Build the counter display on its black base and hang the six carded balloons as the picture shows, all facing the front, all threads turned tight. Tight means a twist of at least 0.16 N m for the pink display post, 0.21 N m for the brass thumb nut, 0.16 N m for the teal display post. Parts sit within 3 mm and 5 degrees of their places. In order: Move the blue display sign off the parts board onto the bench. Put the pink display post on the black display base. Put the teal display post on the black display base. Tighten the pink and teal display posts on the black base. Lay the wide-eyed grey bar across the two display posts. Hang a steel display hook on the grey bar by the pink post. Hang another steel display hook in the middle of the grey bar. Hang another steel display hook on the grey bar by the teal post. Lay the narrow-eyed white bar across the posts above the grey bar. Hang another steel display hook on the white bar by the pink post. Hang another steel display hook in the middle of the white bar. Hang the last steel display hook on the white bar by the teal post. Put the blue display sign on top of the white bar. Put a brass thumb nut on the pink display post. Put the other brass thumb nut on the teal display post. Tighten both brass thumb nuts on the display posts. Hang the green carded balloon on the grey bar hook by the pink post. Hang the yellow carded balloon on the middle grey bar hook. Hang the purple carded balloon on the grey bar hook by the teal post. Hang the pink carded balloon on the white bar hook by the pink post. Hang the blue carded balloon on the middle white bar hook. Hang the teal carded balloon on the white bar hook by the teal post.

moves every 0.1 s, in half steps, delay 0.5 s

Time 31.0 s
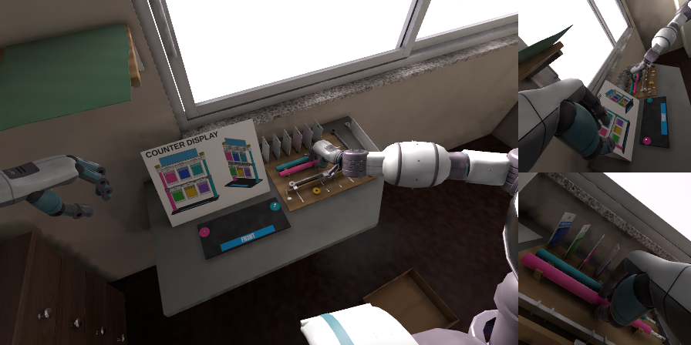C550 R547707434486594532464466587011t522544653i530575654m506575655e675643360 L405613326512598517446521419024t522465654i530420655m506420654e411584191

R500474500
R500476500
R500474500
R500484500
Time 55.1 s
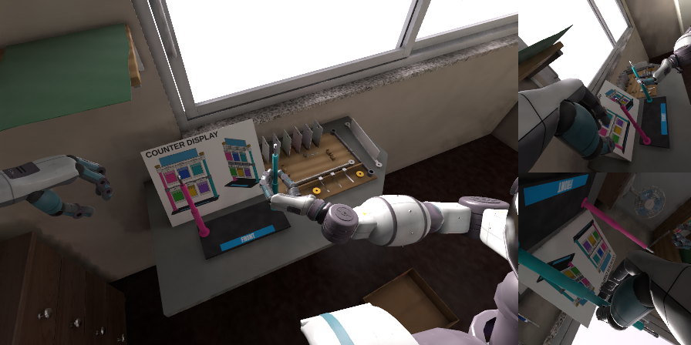C550 R504664381476499597403498476010t521542653i530572655m505573654e655677346 L405613326512598517446521419024t522465654i530420655m506420654e411583191

R500506500 L549490501495484503500
R502506499 L579488514492474506500
R502504499t503522493i500485494m501494498 L596490532492466506500e506476498
Rt501507498i500495498m500498499e501498504 L598502552492462506500e492482524
R502504496t500499500i499500500m500500499 L590514569491462504500
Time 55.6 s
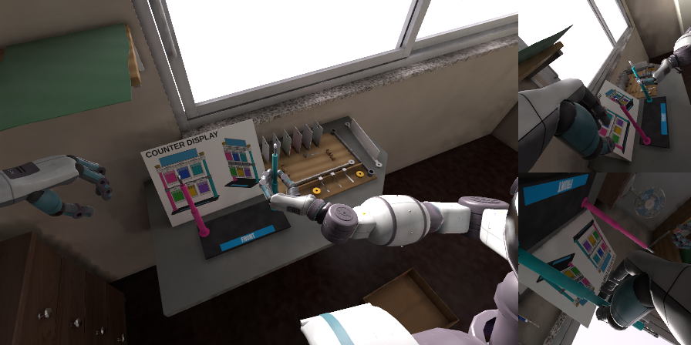C550 R503665382476499597403498476010t521542653i530572655m505573654e655678346 L407612326511598517447521418024t522464654i530421655m506420654e411583191

R505506479i499500500 L578526583489462502500
R509504460t500499500i500500499m500500499e507508488 L563534586489466502500
R508502466t500499500m500501500e506488508 L538524556495478503500
Rt500496500i500505500m500504501e501460533
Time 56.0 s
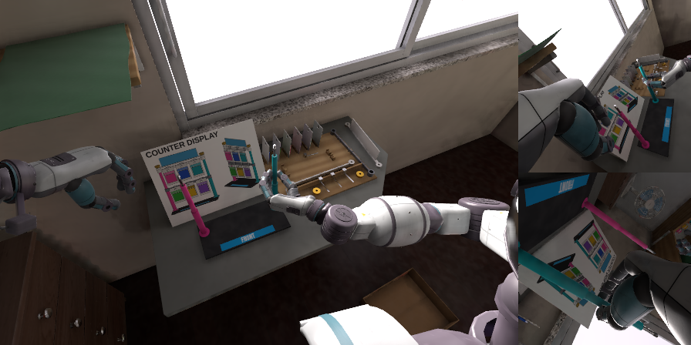C550 R503665381476499597403498476011t521542653i530573655m506574655e655678346 L424611331504599512466513407020t522463653i530422655m506422654e412578191

R501498497t500493500i500508500m500507500e498446547 L501498502503498501500
Rt501495500m500506500e496442548
R500500500e494442548
Re490440546
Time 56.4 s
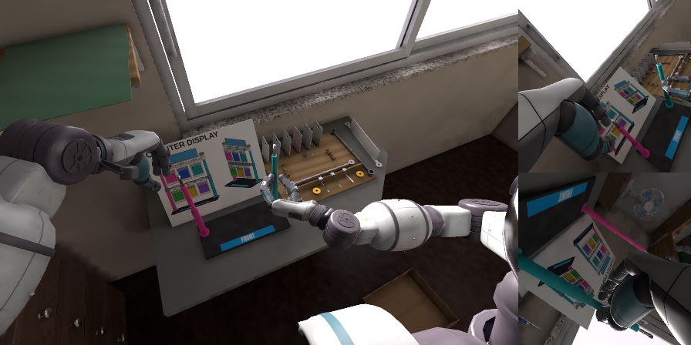C550 R505666376476499597403498476013t521541653i530573654m505574654e656678346 L437617347500600505487505401020t522463653i530422655m506422654e404585209

Re489438544
R500498500e487436542
Re484436540
R500498500e481436539
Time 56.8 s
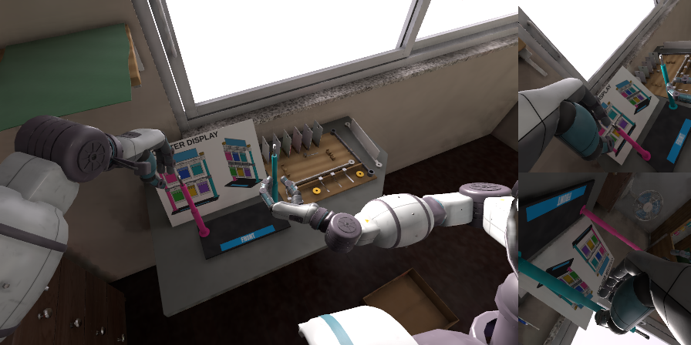C550 R505666375475499597403498475026t521535653i530581654m505581654e655667355 L437616346500600506488506401020t522463653i530422655m506422654e404585209

Re479436536
Re476434536
Re474432532
Re471432532
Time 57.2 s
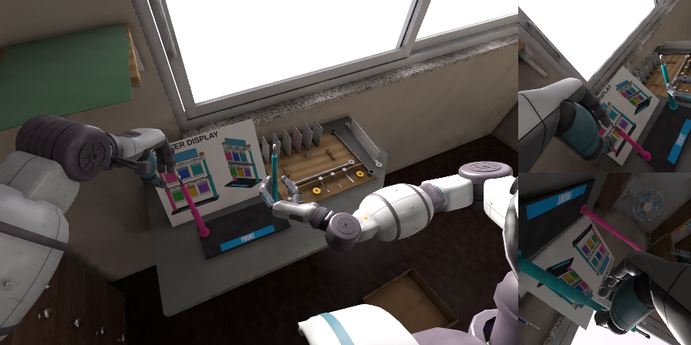C550 R505666376475499597403498475026t522535653i530581654m505581654e653654364 L437616347500600506488506401020t522463653i530422655m506422654e404585209

R498498501e469432528
R497500499498500501500e465432526
R498498501e464430525
Re460430522
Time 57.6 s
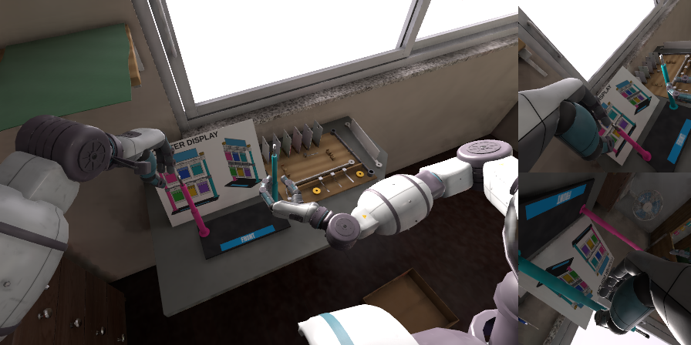C550 R505666376475499597403498475026t522535653i530581654m505581654e648641371 L437616347500600506488506401020t522463653i530422655m506422654e404585209

R500498500e457430519
Re455430516
Rt500501500e456432513
R499494488496504501500t500503500i500497500m501497500e460454508 L507516522497490499500
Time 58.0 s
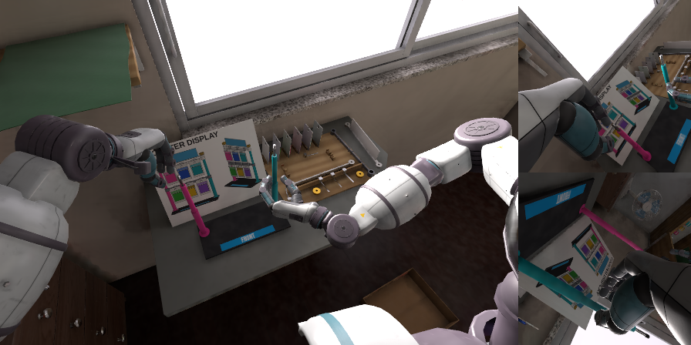C550 R505666376475499597403498475026t522535653i530581654m505581654e641627376 L437616347500600506488506401020t522463653i530422655m506422654e404585209

R502488474492506503500t500506499i500498500m501499500e469486501 L517540554493476500500
R495478472486512507500t500501500i500500501 L518554565491470501500
R488466482478518510500t500502500i500499500m499500500 L509548552491474501500
R481450486471522515500t501510497i500493498m500496499e474514501 L501532526494482502500
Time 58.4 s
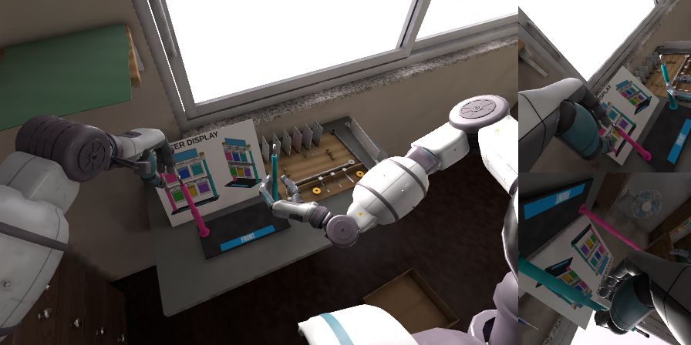C550 R505666376475499597403498475026t522535653i530581654m505581654e633613380 L437616347500600506488506401020t522463653i530422655m506422654e404585209

R481444486470522516500t500499501i500498500m500499501e470510499 L500516507
R483440490471522517500t500502500i500498500m501500500e473508499 L500504500501496502500
R487442495472522516500t499494502i500503501m500501501e473510499
R486442500472522516500e473510499
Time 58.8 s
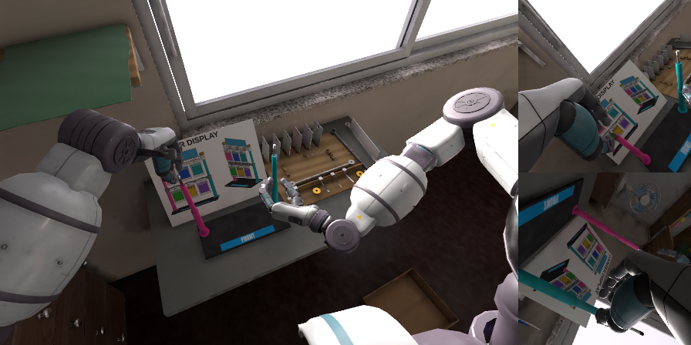C550 R504662371482508598402491483021t522538653i530580655m506580654e628612380 L439625357500600501505501400020t522463653i530422655m506422654e400600226

R488444503470524516500e472510497
R489442505470524516500e476506500
R491444504470522516500e474506498
R493444507472522516500e477490501
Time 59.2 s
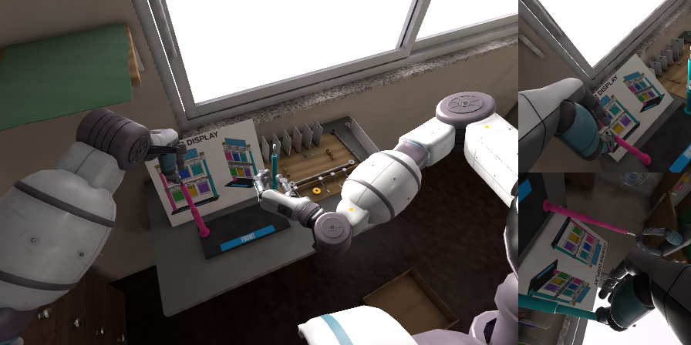C550 R501651369495527596402479501017t522541653i530576654m506579654e622614380 L439627358499600500510500400020t522463653i530422655m506422654e400603229

R496446512472522516500e478484500
R497450517472524516500e480494499
R498454516470524516500e482508498
R500458517470522516500e483512497
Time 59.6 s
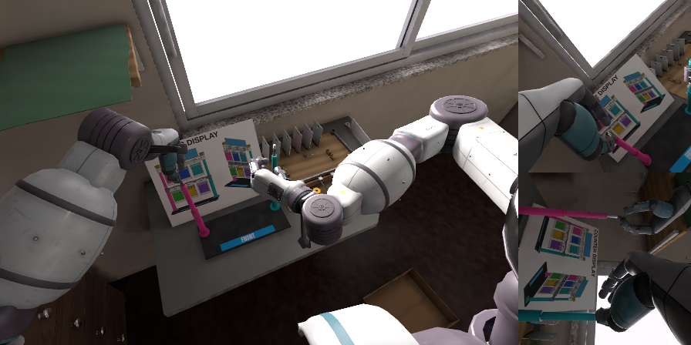C550 R500640370506548587407471523020t521538653i530578655m506579655e617616380 L439627358499600500510500400020t522463653i530422655m506422654e400603229

R502464518471522515500
R502470521472522516500e490496500
R503474519472522516500e501466504
R505478521472524516500e510444508
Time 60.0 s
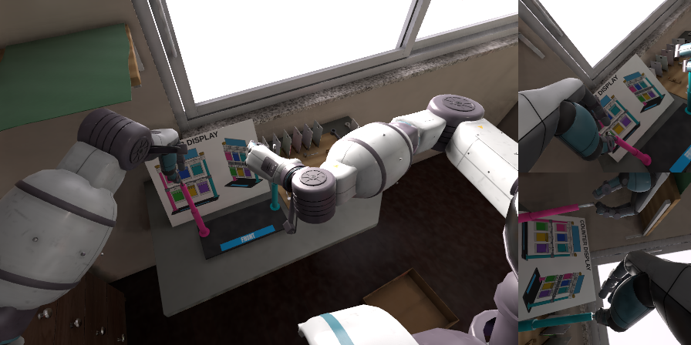C550 R499630372513567574416468544020t521538653i530578655m506579655e613614379 L439627358499600500510500400020t522463653i530422655m506422654e400602229

R507482522470524516500e516440506
R506488523470522516500e519444504
R506492523470522516500e524446503
R506500520471522517500e526452502
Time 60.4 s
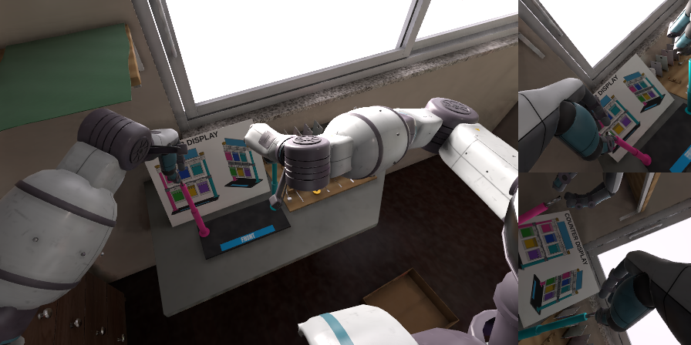C550 R500625375515582555428470563020t521538653i530578655m506579655e612613380 L439627358499600500510500400020t522463653i530422655m506422654e400603229

R506502520471522517500e523482502
R506506520470522516500e523496502
R507510522470522516500e524498500 L500500500
R507512517474520515500e524504500
